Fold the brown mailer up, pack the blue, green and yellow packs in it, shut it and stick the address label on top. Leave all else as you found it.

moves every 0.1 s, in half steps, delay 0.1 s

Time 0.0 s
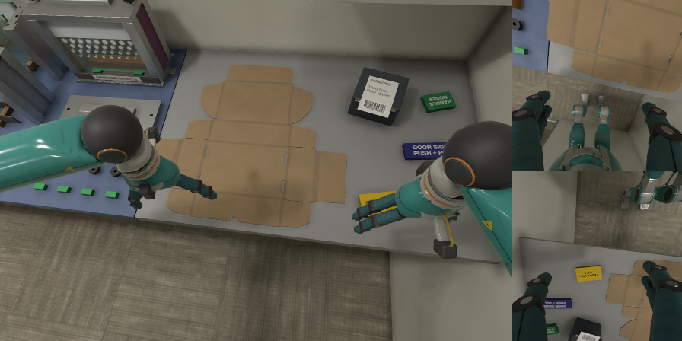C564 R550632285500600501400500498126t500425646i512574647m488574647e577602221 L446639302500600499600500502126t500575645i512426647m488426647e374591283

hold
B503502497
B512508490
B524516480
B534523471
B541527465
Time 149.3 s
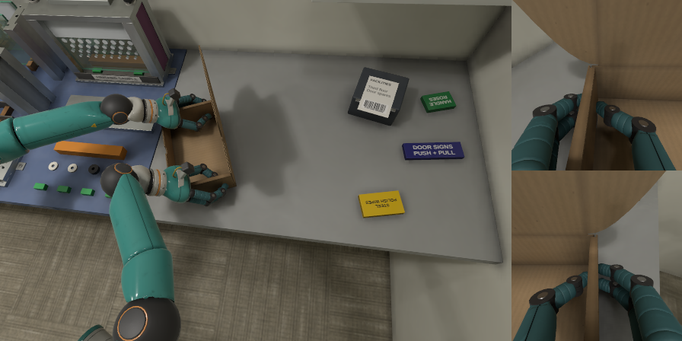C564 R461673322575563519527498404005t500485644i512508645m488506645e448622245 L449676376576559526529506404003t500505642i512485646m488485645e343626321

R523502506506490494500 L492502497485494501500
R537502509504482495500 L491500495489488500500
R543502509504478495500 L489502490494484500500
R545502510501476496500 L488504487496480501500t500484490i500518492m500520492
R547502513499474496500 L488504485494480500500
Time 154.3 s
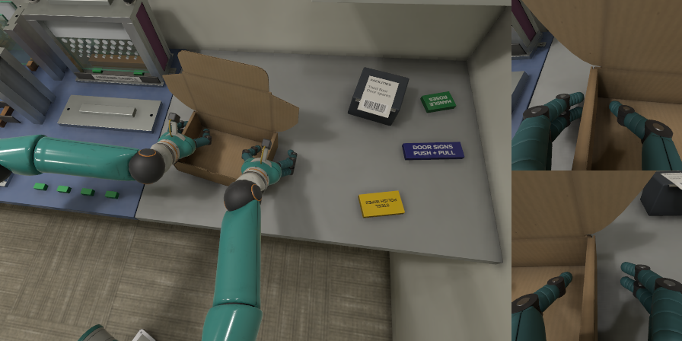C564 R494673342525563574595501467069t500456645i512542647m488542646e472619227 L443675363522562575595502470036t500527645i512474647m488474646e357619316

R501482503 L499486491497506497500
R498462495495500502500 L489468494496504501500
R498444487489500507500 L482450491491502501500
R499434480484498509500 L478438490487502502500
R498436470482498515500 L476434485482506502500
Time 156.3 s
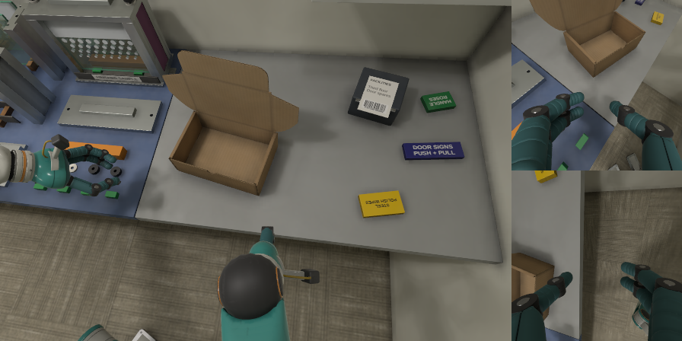C564 R491647261505598518478519404069t500456645i512542647m488542646e489590176 L403649322560576525545494411036t500527645i512474647m488474646e295598321

R495494396480560514500
R495494401481558512500 L500500500
R498496418484550509500
R500498442488536504500
R499500468490520503500
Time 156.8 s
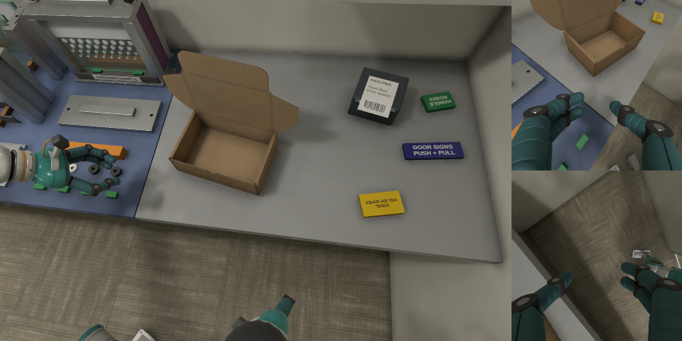C564 R490646238501600503437503423069t500456645i512542647m488542646e488589161 L403649322560576525545494411036t500527645i512474647m488474646e295598321

hold
hold
R500500500500500500500
hold
hold
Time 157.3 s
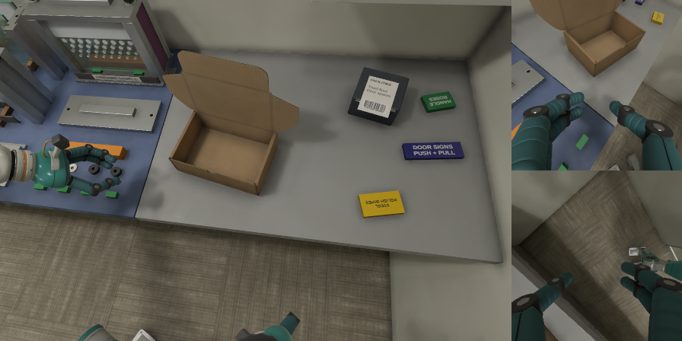C564 R490646235500600500432500426069t500456645i512542647m488542646e488589161 L403649322560576525545494411036t500527645i512474647m488474646e295598321

hold
hold
R501498498 L499498497
hold
hold
hold
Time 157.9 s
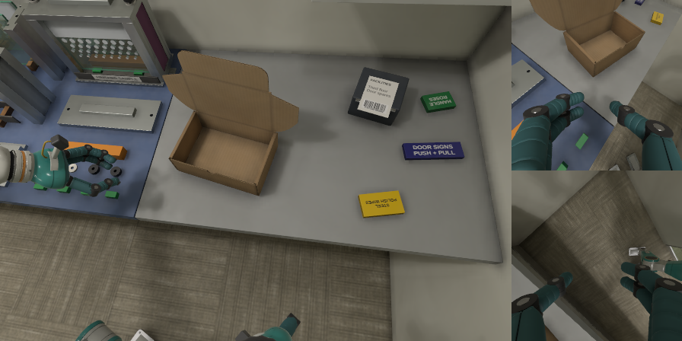C564 R490646235500600500432500426069t500456645i512542647m488542646e488589160 L403649322560576525545494411036t500527645i512474647m488474646e295598321

B500499501
B502497503
B504494507
L502500501 B507490510
B509487514
B511484517
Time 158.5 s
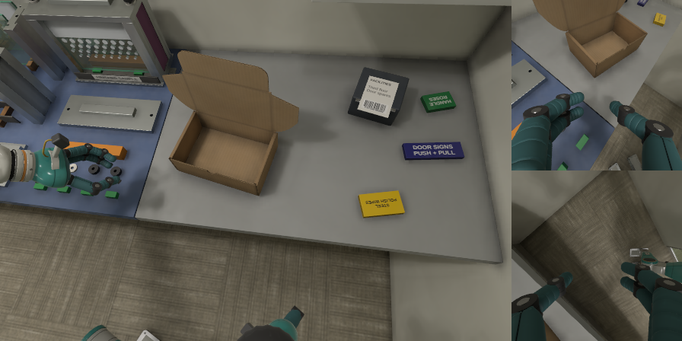C564 R493646239500600500435500424069t500456645i512542647m488542646e494589164 L404649323559576527547494412036t500527645i512474647m488474646e296598319

B513481520
B515478523
B516475527
B518473529
B520471531
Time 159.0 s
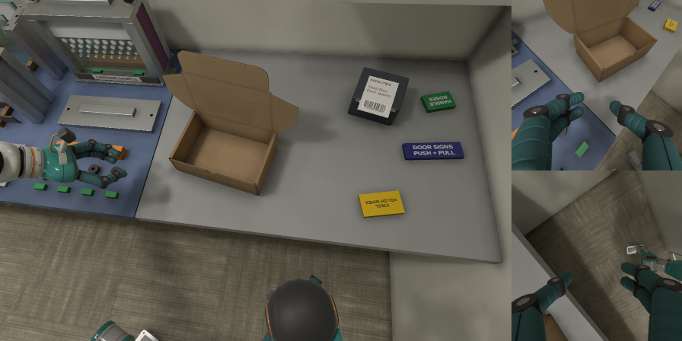C564 R505645253500600500443500418069t500456645i512542647m488542646e511589177 L407649327556576533556494418036t500527645i512474647m488474646e299598312

B521469533
B522468535
B524466537
B525465538
B525464540
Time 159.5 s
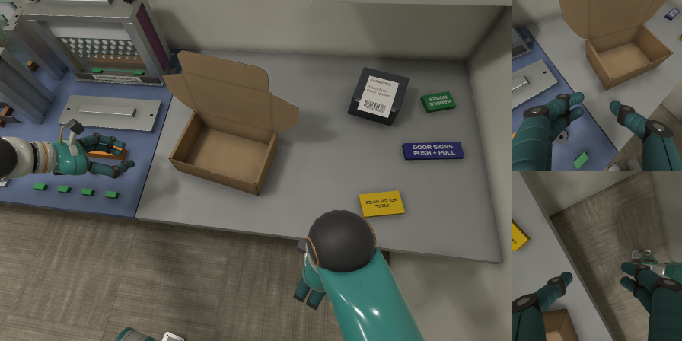C564 R516645272500600500454500411069t500456645i512542647m488542646e533589199 L410649333551576540566494425036t500527645i512474647m488474646e305598304

B525463540
B526462541
B526463540
B526463540
B526463540
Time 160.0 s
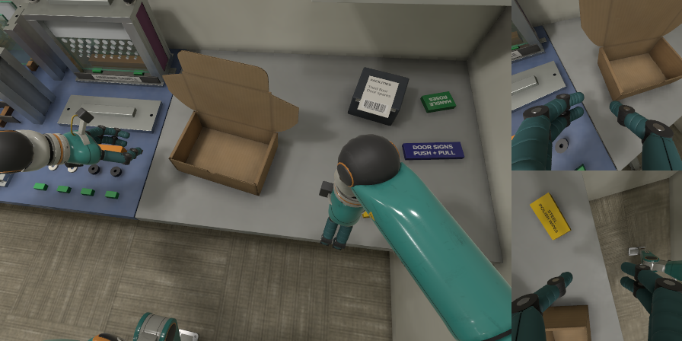C564 R526646296500600500468500405069t500456645i512542647m488542646e555589227 L412649340544576547577494437036t500527645i512474647m488474646e313598295

B525464539
B524465538
B523466537
B522468535
B521470532
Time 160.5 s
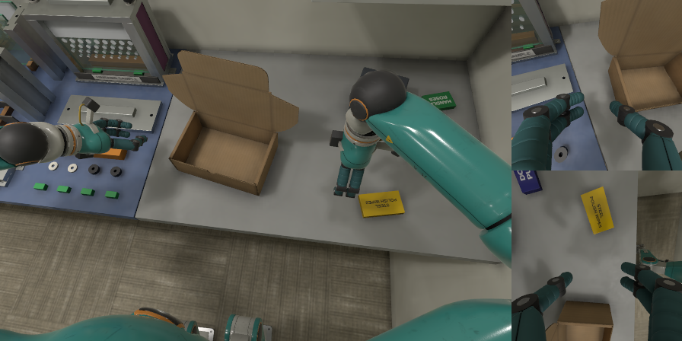C564 R533646322500600500484500401069t500456645i512542647m488542646e571589256 L413649347536576553586494449036t500527645i512474647m488474646e322598288

B519472530
B518474528
B516477525
B514479522
B512482519
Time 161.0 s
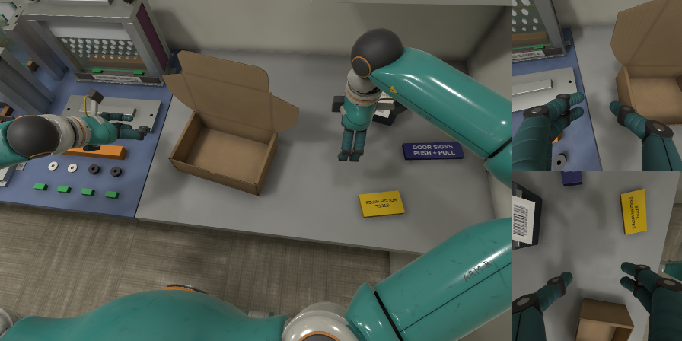C564 R535646338500600500493500400069t500456645i512542647m488542646e580589278 L414649352531576556590494457036t500527645i512474647m488474646e329598284

B510485516
B508488513
L498500499 B505491509
B503495506
hold
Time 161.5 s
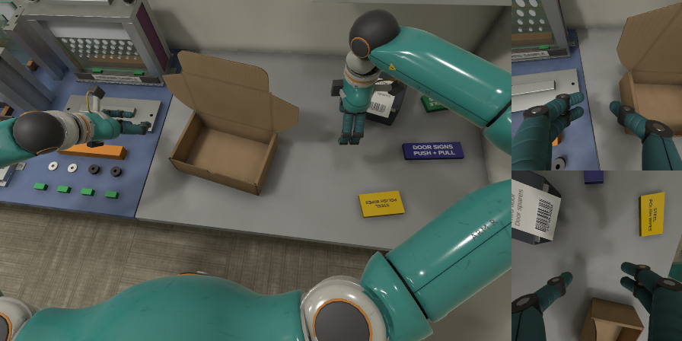C564 R536646345500600500497500400069t500456645i512542647m488542646e583589287 L413649354529576558592494462036t500527645i512474647m488474646e332598282

hold
hold
hold
hold
R516502497
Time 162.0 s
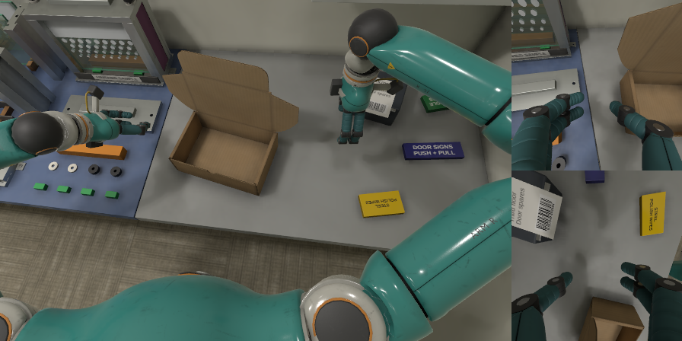C564 R536646345500600500497500400069t500456645i512542647m488542646e583589287 L413649354529576558592494462036t500527645i512474647m488474646e332598282

R534506493
R562510488
R585512484
R598514482
R602518484
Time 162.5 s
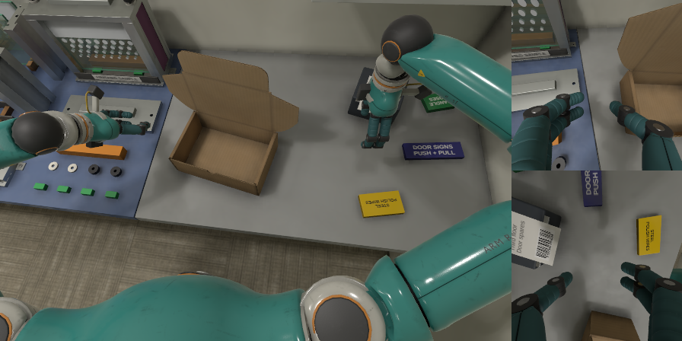C564 R554648342500600500497500400069t500456645i512542647m488542646e589591276 L413649354529576558592494462036t500527645i512474647m488474646e332598282

R601524490
R601528496
R599532502
R596536505
R587540506
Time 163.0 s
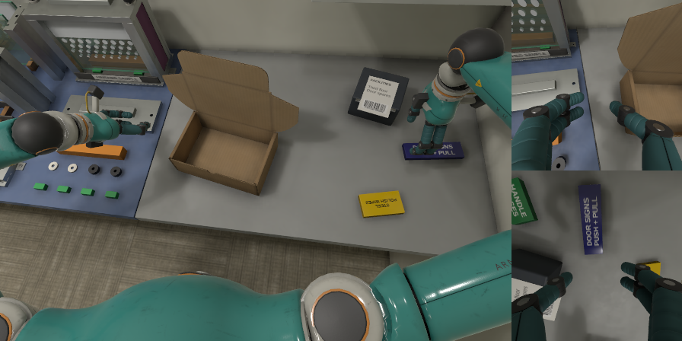C564 R584658342499600499497499400069t500456645i512542647m488542646e592592268 L413649354529576558592494462036t500527645i512474647m488474646e332598282

R573544505
R553546506
R536546507
R522536504
R513524500
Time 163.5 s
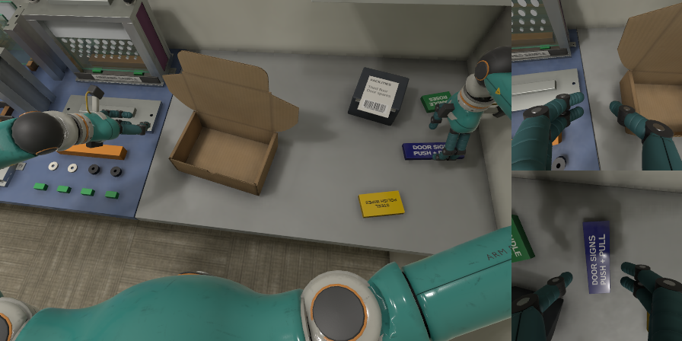C564 R595669343499600499497499400069t500456645i512542647m488542646e592595270 L413649354529576558592494462036t500527645i512474647m488474646e332598282

R506510500
R502502501501498498500
hold
hold
R500502500
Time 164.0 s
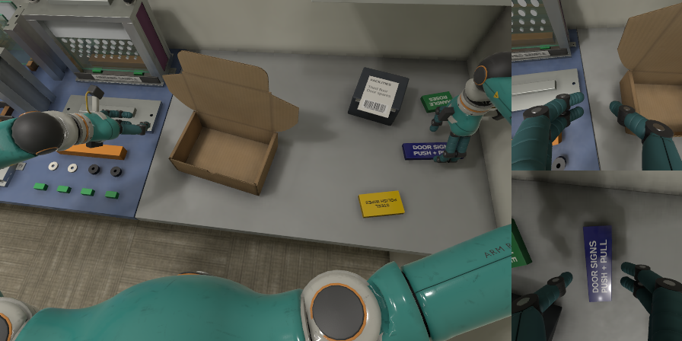C564 R596670343500600500498500400069t500456645i512542647m488542646e592595270 L413649354529576558592494462036t500527645i512474647m488474646e332598282

hold
R503506499
R505508498
R506508496
R504508495
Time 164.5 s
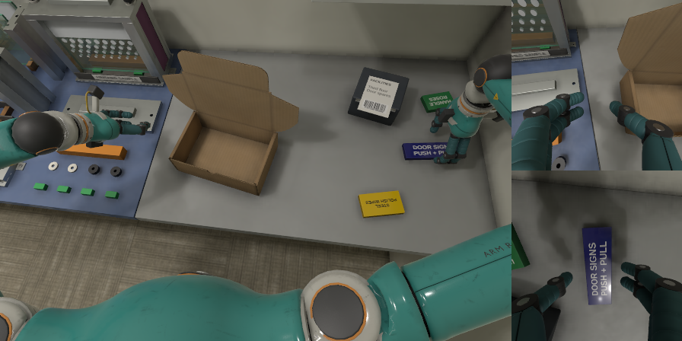C564 R596671343500600500498500400069t500456645i512542647m488542646e592595270 L413649354529576558592494462036t500527645i512474647m488474646e332598282

R503510497
R503510499
R501512498
R500512500
R500512500
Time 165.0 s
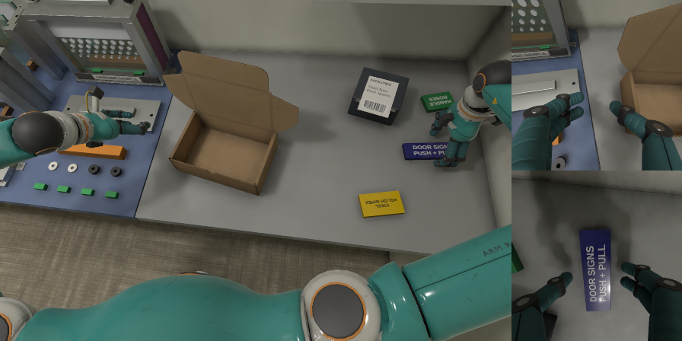C564 R597675342500600500498500400069t500456645i512542647m488542646e592595271 L413649354529576558592494462036t500527645i512474647m488474646e332598282

R500510500
R500510500
R500510500
R500510500
R500508500
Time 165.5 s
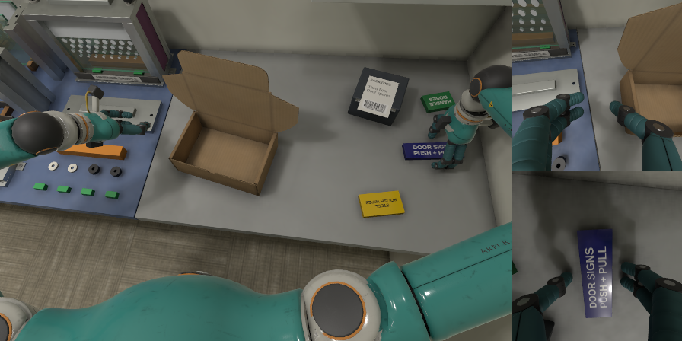C564 R597677342500600500498500400069t500456645i512543646m488542646e592596271 L413649354529576558592494462036t500527645i512474647m488474646e332598282

R500500500
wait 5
Rt500504500i500497500m500496500
Rt500505500i500495500m500495500
Rt500505500i500495500m500495500
Rt500505500i500495500m500495500
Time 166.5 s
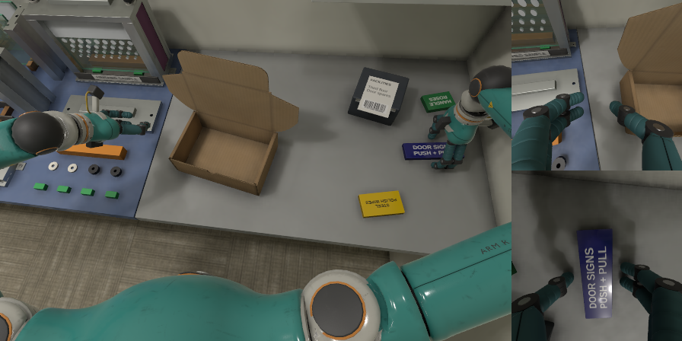C564 R597677342500600500498500400061t500460645i512539646m488539646e592596271 L413649354529576558592494462036t500527645i512474647m488474646e332598282

Rt500505500i500495500m500495500
Rt500505500i500495500m500495500
Rt500505500i500495500m500495500
Rt500505500i500495500m500495500
Rt500505500i500495500m500495500
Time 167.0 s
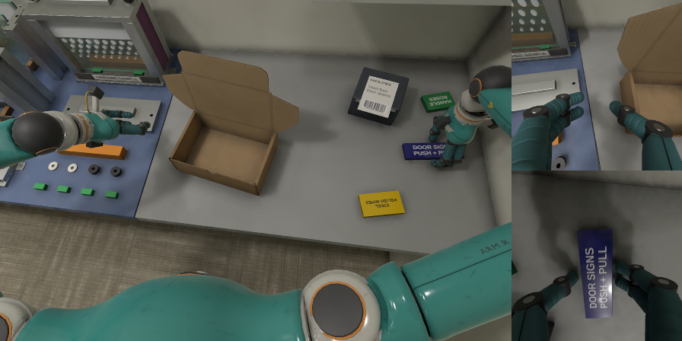C564 R597677342500600500498500400049t500466645i512533647m488533646e592596271 L413649354529576558592494462036t500527645i512474647m488474646e332598282

Rt500505500i500495500m500495500
Rt500505500i500495500m500495500
Rt500501500i500495500m500495500
Rt500505499i500497499m500497499
Rt500511497i500493498m500493498
Rt500517495i500489497m500490497
R500500500
R500496500i500488497m500488497
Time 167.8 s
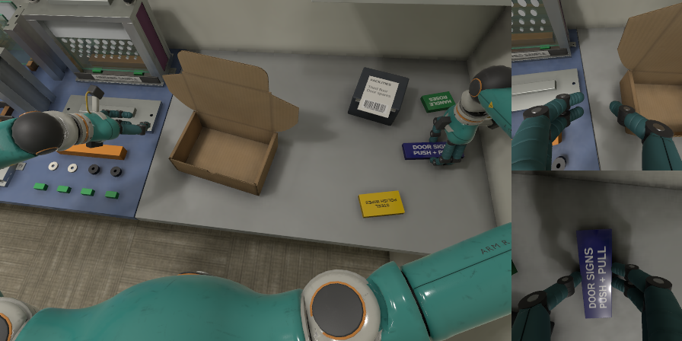C564 R597677342500600500498500400039t500472645i512528646m488527646e592596271 L413649354529576558592494462036t500527645i512474647m488474646e332598282

R500484500
R497472501
R494460500
R488452498
R467454492500502500500
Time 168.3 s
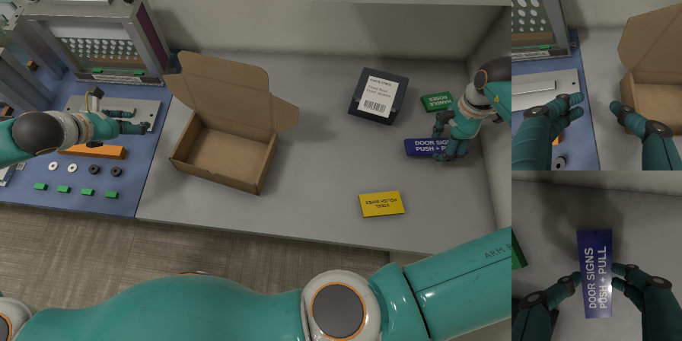C564 R596668342500600500498500400039t500472645i512528646m488527646e592594269 L413649354529576558592494462036t500527645i512474647m488474646e332598282

R441462487500504500500
R419468483499506502500
R403472480499506502500
R396474477498506499500
R396474475498508499500
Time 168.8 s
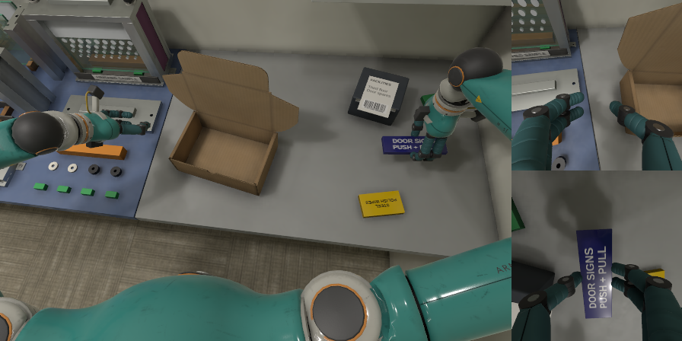C564 R570659336501600500492500400039t500472645i512528646m488527646e593592265 L413649354529576558592494462036t500527645i512474647m488474646e332598282

R396474477499508502500
R396474477499508502500
R396474477499506502500
R396474477499506502500
R397474478497508501500e484494545
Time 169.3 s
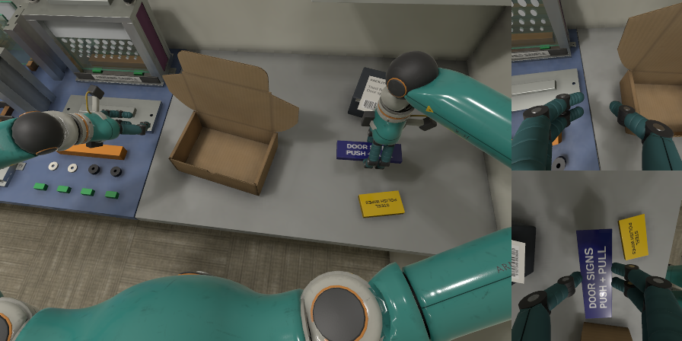C564 R541652329501600500485500401039t500472645i512528646m488527646e591592272 L413649354529576558592494462036t500527645i512474647m488474646e332598282

R397474478497508501500
R396472477499506502500
R396474475499506502500
R397476480500508500500
R398480487500508500500
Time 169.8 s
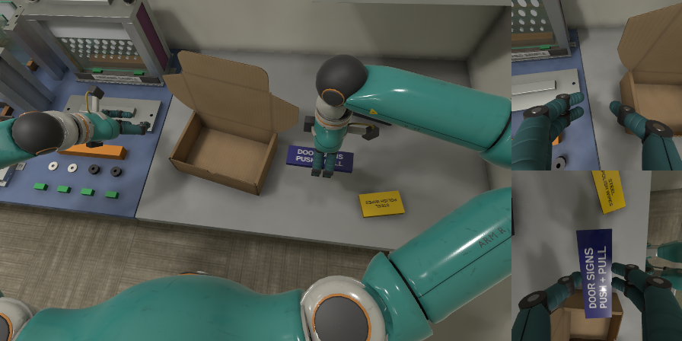C564 R513645323501600500479500402039t500472645i512528646m488527646e582589289 L413649354529576558592495462036t500527645i512474647m488474646e332598282

R399492502499508502500e435488579
R402504518499508502500e427494580
R405514534500506500500e421500578
R403522544500506500500
R406526549499508502500
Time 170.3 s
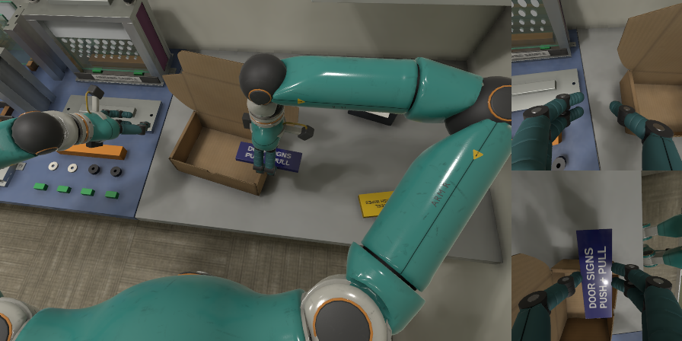C564 R486648330501600499472500404039t500472645i512528646m488527646e560589311 L413649354529576558592494462036t500527645i512474647m488474646e332598282

R408526548499508502500
R411526547502506501500
R416524544502506501500
R435518534
R458510521502502501500
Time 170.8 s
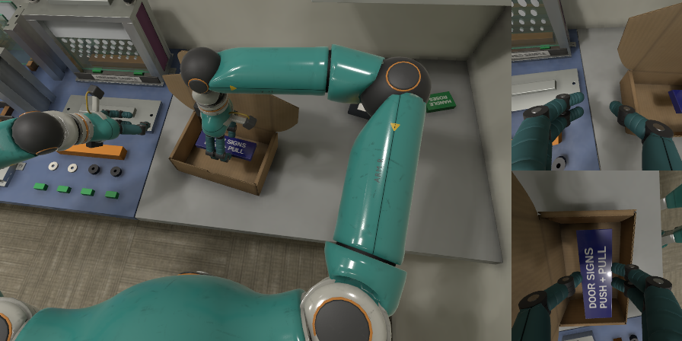C564 R465653340500600499467499406039t500472645i512528646m488527646e538593323 L413649354529576558592494462036t500527645i512474647m488474646e332598282

R481504512502502501500
R494500504
hold
hold
R502514505e500500500
R503532510
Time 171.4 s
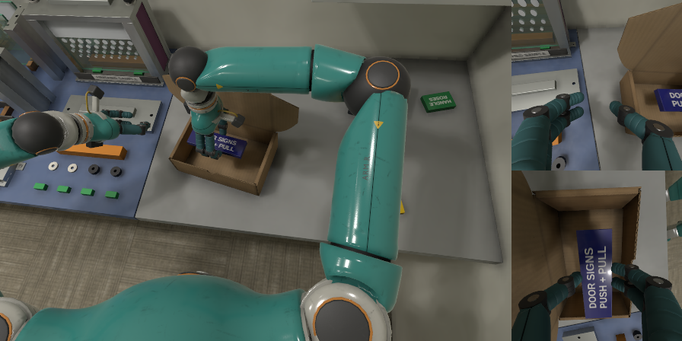C564 R463655342500600500466500406039t500472645i512528646m488527646e535594324 L413649354529576558592494462036t500527645i512474647m488474646e332598282

R503552510
R502566507
R503566503
R500560500
R501546498
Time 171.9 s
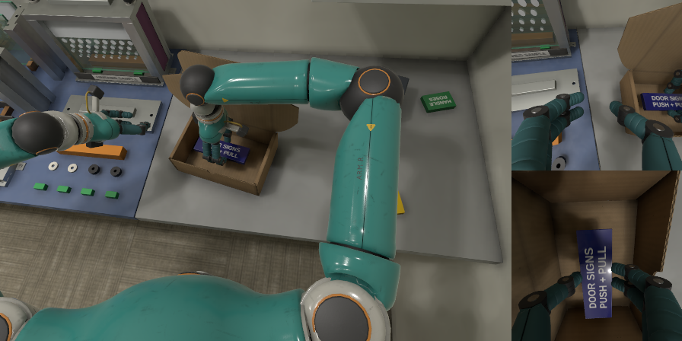C564 R463671344500600499466500406039t500472645i512528646m488527646e535602325 L413649354529576558592494462036t500527645i512474647m488474646e332598282

R500532500
R500518500
R500510500
hold
hold
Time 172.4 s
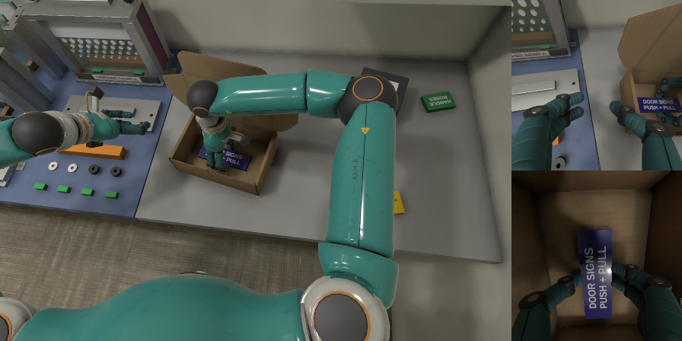C564 R463676344500600500466500406040t500471645i512528646m488528646e534605326 L413649354529576558592494462036t500527645i512474647m488474646e332598282

Rt500512497i500491498m500491498
Rt500504499i500497499m500497499
Rt500499500i500501500m500501500
Rt500498500i500502500m500502500
Rt500497500i500503500m500503500
Rt500497500i500503500m500503500
hold
Rt500497500i500502500m500502500
Ri500502500m500502500
hold
R501500498
R501492498
R500482500
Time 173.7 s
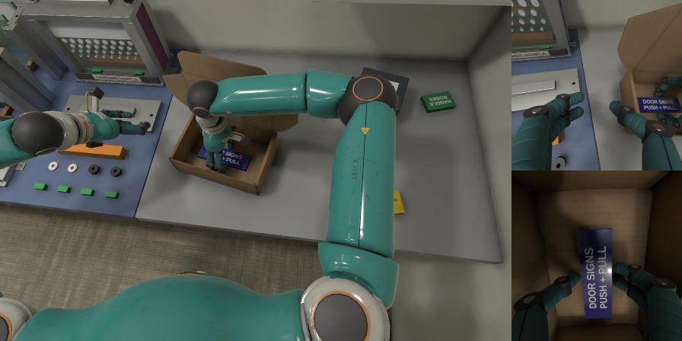C564 R463676344500600500466500406048t500467645i512532646m488532646e535605326 L413649354529576558592494462036t500527645i512474647m488474646e332598282

R499460497
R498438495
R498424495
R496424494e499456491 Le500500500
R498438495t500500501
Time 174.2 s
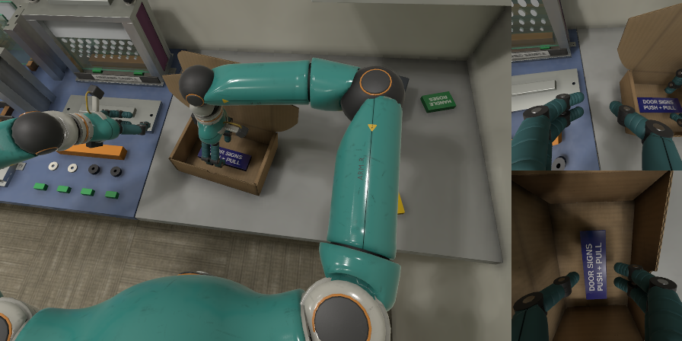C564 R463659343500600500466500406049t500466645i512532646m488532646e535596324 L413649354529576558592494462036t500527645i512474647m488474646e332598282

R499460496
R498480499
hold
R500500500
hold
